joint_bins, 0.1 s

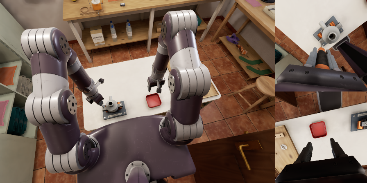R joints 5 35 23 117 1 6 -6, 364 -217 225, -1 0 -100, 0 100 0, 60. L joints -7 43 9 127 70 0 65, 355 154 221, 1 0 -100, -78 -62 -1, 30. Torso joints 924. Base. Head -13 63. Camera 3 -16 960, 44 -11 -89, -23 -97 0

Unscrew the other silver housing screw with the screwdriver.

128 128 128 128 128 128 128 163 128 135 114 136 146 128 145 0 128 128 128 128 128 128
